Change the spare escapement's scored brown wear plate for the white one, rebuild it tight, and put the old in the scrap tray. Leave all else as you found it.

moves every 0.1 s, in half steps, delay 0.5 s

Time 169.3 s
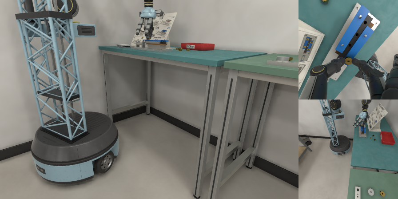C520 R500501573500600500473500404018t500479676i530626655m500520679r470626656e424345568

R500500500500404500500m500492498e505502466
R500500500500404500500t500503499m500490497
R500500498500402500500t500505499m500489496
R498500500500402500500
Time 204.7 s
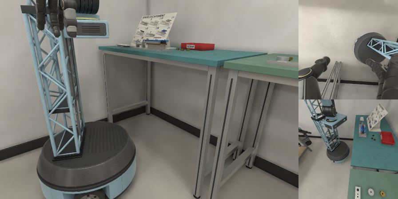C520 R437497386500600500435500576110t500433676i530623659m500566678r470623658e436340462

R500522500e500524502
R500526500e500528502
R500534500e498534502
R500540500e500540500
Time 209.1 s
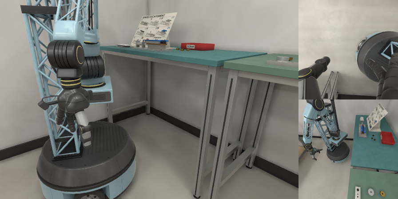C520 R437586386500600500435500576110t500433676i530623659m500566678r470623658e437427461

R500518500e500520502
R500512500e500510498
hold
hold
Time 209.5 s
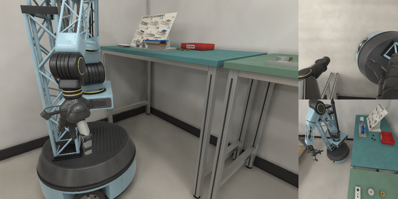C520 R437594386500600500435500576110t500433676i530623659m500566678r470623658e436435461

hold
R500506500
R500520500e502518498
R500538500e502536500
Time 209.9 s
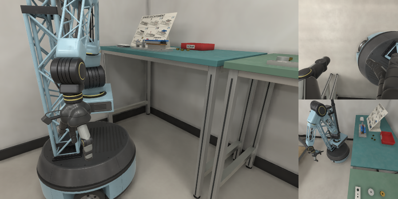C520 R437597386500600500435500576110t500433676i530623659m500566678r470623658e436440462

R500550502e502548498
R500552500e502546494
R500548500e500544496
R500544500e500544500
R500538500e498542506
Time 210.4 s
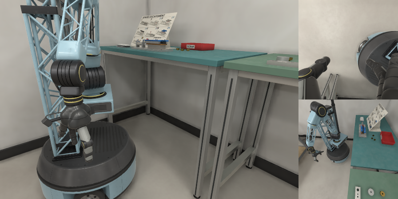C520 R437601386500600500435500576110t500433676i530623659m500566678r470623658e436444461

R500526500e496534510
hold
hold
hold
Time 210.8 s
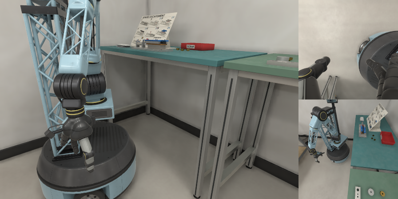C520 R437611386500600500435500576110t500433676i530623659m500566678r470623658e437454461

hold
hold
hold
R500502498500498500500
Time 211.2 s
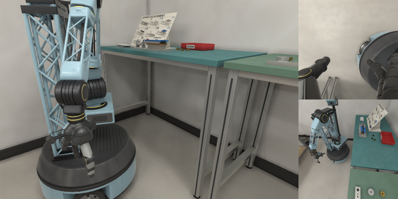C520 R437614386500600500435500576110t500433676i530623659m500566678r470623658e436458462

R498506496500496502500
R498510494498492504500
R498514492498488504500
R498516490498486506500
R499520486496482508500
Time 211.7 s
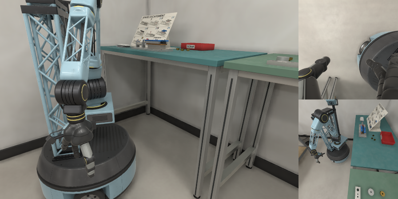C520 R437615386500600500434500575110t500433676i530623659m500566678r470623658e436458462

R501524484496478508500
R501530482496476510500e513514472
R501534480496472510500
R505536478496468510500
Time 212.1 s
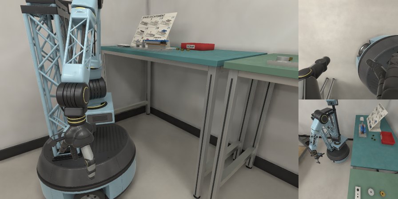C520 R437617385498600499430499571110t500433676i530623659m500566678r470623658e437459460

R509540476496464510500
R511544474496462510500
R513548474496458510500e524526459
R519550477496456510500e524528459
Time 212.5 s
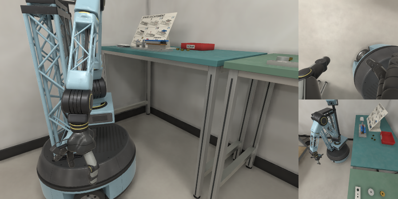C520 R436623381491599495418495556110t500433676i530623659m500566678r470623658e441462454

R523554477496454508500e526530457
R529558479496452508500e530534455
R535562481496448506500
R543564486498446504500
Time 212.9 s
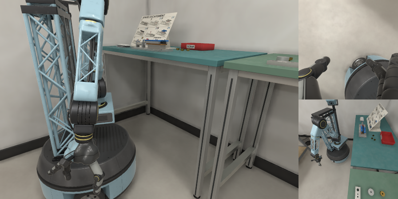C520 R438631376487599490407491535110t500433676i530623659m500566678r470623658e446466448

R546566490498446502500
R552570494498444502500
R558572502500444500500
R562574508500444496500
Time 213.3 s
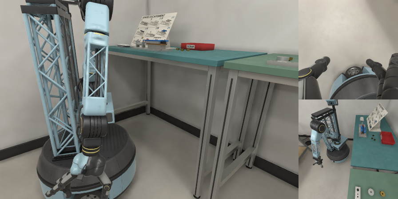C520 R444644370486597482401485497110t500433676i530623659m500566678r470623658e453474436

R563574516502444494500
R569574525502442492500
R571572533502442490500e522554457
R573570539502444488500
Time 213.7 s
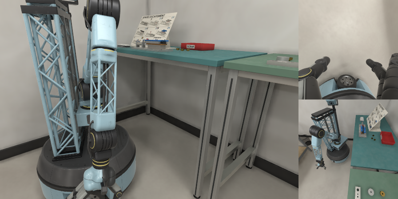C520 R455659369492597478411483458110t500433676i530623659m500566678r470623658e459484426

R574568545505446486500
R572562551505450484500e515556463
R566558555507452482500e517554467
R562552558507452482500e515554469
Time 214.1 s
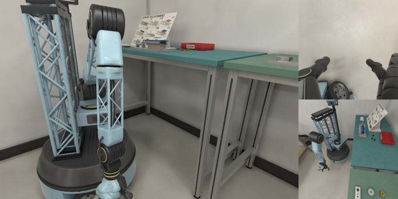C520 R469674373505598479435487425110t500433676i530623659m500566678r470623658e464495417

R550548556507454480500e505554464
R542542556505456478500e501552464
R534538555505458478500e497552466
R530534557507460478500e499550470
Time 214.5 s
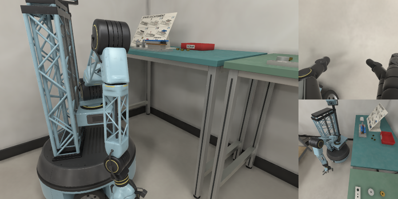C520 R485688383521597487466495406110t500433676i530623659m500566678r470623658e469506409

R526530557507464480500e495548472
R522524555507468480500e495544474
R518518553507472482500
R514514551507474482500
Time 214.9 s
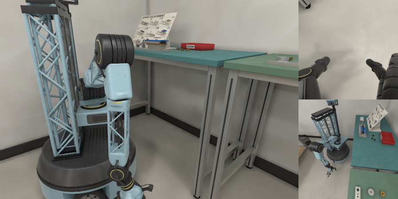C520 R493696394534594499494501400110t500433676i530623659m500566678r470623658e470514405

R512510545507478484500
R510510540507480486500
R509506534504484488500
R505504528504488490500
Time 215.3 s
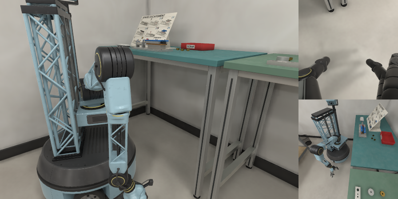C520 R499702406545588513521504402110t500433676i530623659m500566678r470623658e471524399

R501504522504492492500
R501502514502494494500e502512496
hold
hold
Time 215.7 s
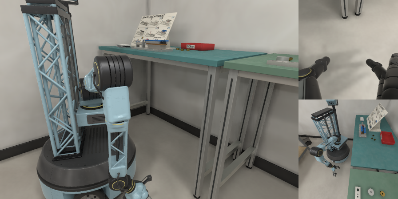C520 R502704415551582524537504407110t500433676i530623659m500566678r470623658e470531396

R500500500502500500500
hold
hold
R504506512502496498500t500506500i500502498m500498500r500501499
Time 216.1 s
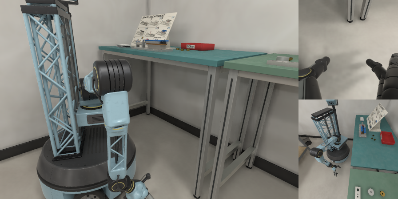C520 R503704420554579529542504409110t500433676i530623659m500566678r470623658e470534394

R509514526502490496500t500510500m500494500
R518524549504484494500t500512500m500491500
R524528565508480490500t500509500m500489500r500502498
R525532579510474488500m500489500
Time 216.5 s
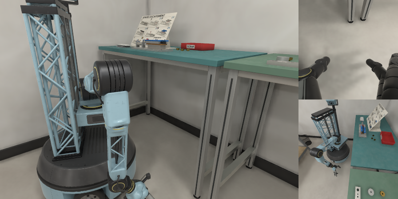C520 R503704420554579529542505409110t500433676i530623659m500566678r470623658e470534394

R527532587510472488500t500504500m500488500
R525530591510472488500t500504500m500488500
R521528591510472488500t500506500m500488500e536558507
R518524593510472488500t500508500m500488500e534558509
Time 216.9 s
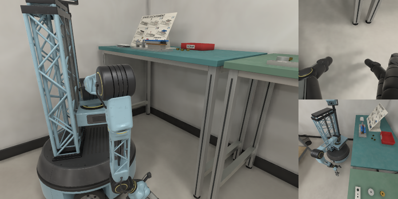C520 R505708427554577536550505413095t500442676i530622659m500559678r470623659e472538394

R518520595510472488500t500510500m500488500e539554516
R518516593512472488500t500512500m500495500e541552520
R518514593512474488500t500512500m500495500
R520512595514476489500t500503500
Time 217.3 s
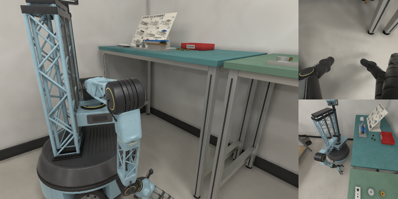C520 R510714445551569552567507426076t500446676i530622659m500546678r470622659e479551394

R522508597514476491500t500508498i500501499m500483496r500501499
R520506597514476491500t500502500i500502498m500498500r500503497e543548532
R518504597514478491500t500505500r500503497
R516502597514478491500i500504496r500504496
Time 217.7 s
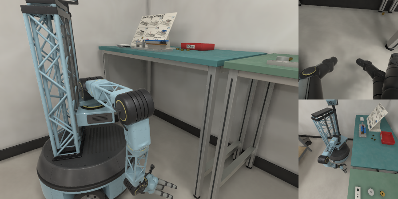C520 R514718465544560567581506441055t500457676i530622659m500535678r470622659e487562397

R514500599514478491500t500503500r500505496e517550517
R510494598514478491500e500550502
R512490593514480491500i500503497r500504497e494550498
R529492585510490492500r500501499e502544506
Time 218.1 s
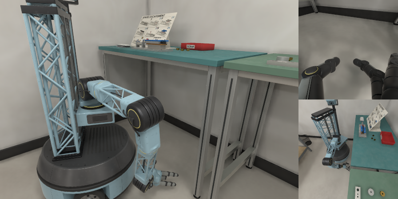C520 R519720488535548580591504458042t500463676i530621660m500528678r470621660e499574405

R547498574506504494500e502540506
R561502568504514496500r500499501e500544506
R565504569502518498500i500503497r500501499e492552502
R563502566502520498500e494548504
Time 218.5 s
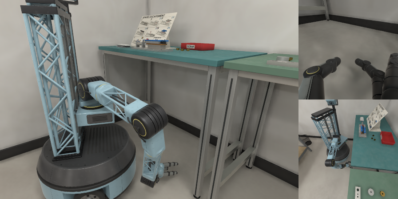C520 R521719509524537590596502474042t500466676i530621660m500531678r470625656e502584408

R556500562502520498500r500501499e498544508
R542500548500516498500i500503497
R527498531500512500500
R513498515500508500500i500503497r500502498
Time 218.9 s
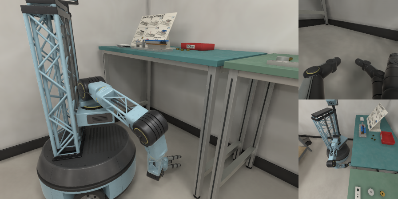C520 R531719522529533590595500470042t500466676i530620661m500531678r470624658e502591410

Ri500503497
Ri500503497
hold
hold
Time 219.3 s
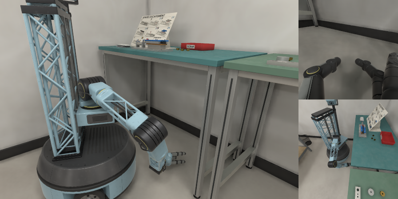C520 R542719535539532586591499459042t500466676i530618663m500531678r470623658e502601412

hold
Ri500506495
hold
hold
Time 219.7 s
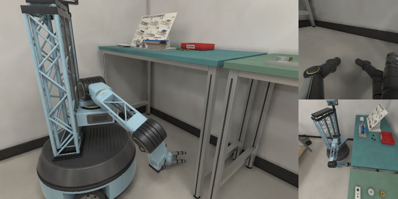C520 R543719535541532586590499457042t500466676i530616664m500531678r470623659e502602411

R500500498i500505496
R500500496i500505496 B500500501
Ri500505496 B501500503
R498500496i500504496 B501500505
R498500496500502500500i500503497 B501500506
R498500492 B502500507
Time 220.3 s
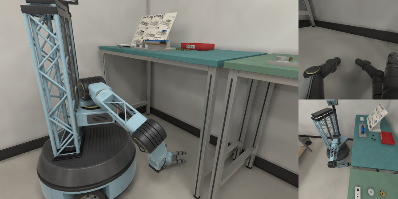C520 R543719535541532586590499457042t500466676i530618663m500531678r470623659e501602411

R498500488500502500500 B502500508
R501500484500502500500 B502500510
R499500484500504500500 B502500511
R499500482500504500500 B504500513
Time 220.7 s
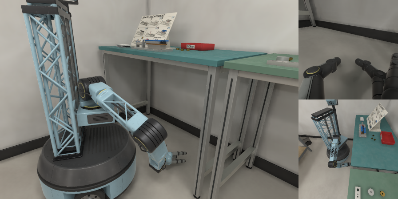C520 R542719536540532586591499458042t500466676i530623658m500531678r470623659e502602412

R499500478500504500500 B504500514
R501500474500504500500 B504500515
R501500470500506500500e481496479 B503500516
R499500468500506500500e477500477 B504500517
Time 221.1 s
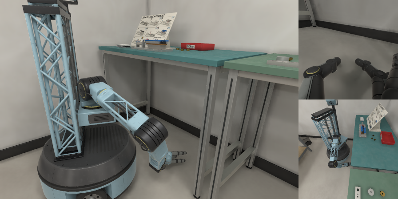C520 R542719537540532586591499458042t500466676i530624657m500531678r470623659e503601413

R499500468500506500500 B504500518
R499500466500506500500 B505500520
R499500464500508500500 B505500521
R502500460500508500500 B505500521
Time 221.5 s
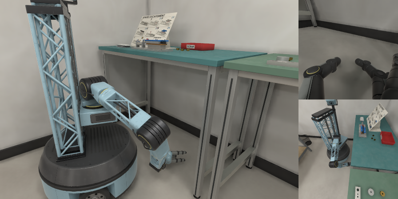C520 R542719538539532586591499459042t500466676i530624657m500531678r470623659e506601415

R502500458500508500500 B505500522
R502500456500508500500e473496473 B506500523
R500500456500508500500 B506500523
R500500452500510500500 B506500524
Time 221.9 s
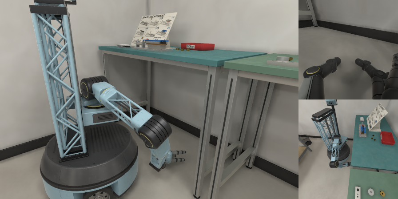C520 R542719539538532587592499460042t500466676i530624657m500531678r470623659e508600416

R502500452500510500500 B506500525
R502500452500510500500 B506500525
R502500450500510500500e473492471 B506500525
R502500448500510500500e469492467 B506500526
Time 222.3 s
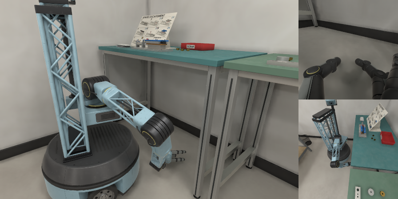C520 R541719540538532587592499460042t500466676i530625657m500531678r470623659e511598419

R504500446500510500500e471492469 B506500526
R502500448500510500500e473492471 B506500526
R502500446500510500500e471492469 B506500526
R502500448500510500500e469498469 B507500526
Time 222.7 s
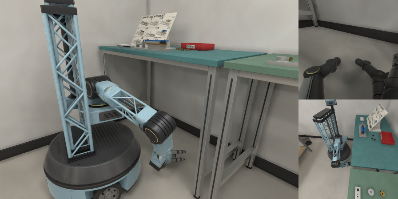C520 R541719540538532587592499460042t500466676i530625657m500531678r470623659e513597421

R502500446500510500500 B507500526
R502500448500510500500 B506500526
R502500446500510500500 B506500526
R502500448502510500500 B506500525
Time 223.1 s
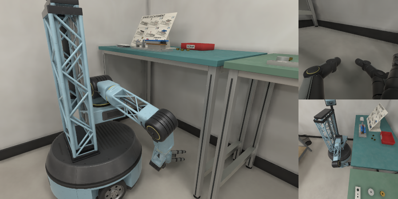C520 R541719540537533587592499461042t500466676i530625657m500531678r470623659e515595424

R504500448500510500500 B506500524
R504500448500510498500e471494469 B506500524
R502500448500510498500e467500467 B506500524
R502502452500510500500 B505500523
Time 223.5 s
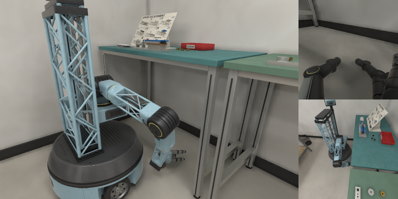C520 R541719540537533587592500461042t500466676i530625657m500531678r470623659e517594426

R502500452500510500500 B505500522
R502500454500510500500 B505500521
R502500454500510500500 B505500520
R504500458500508500500 B505500519
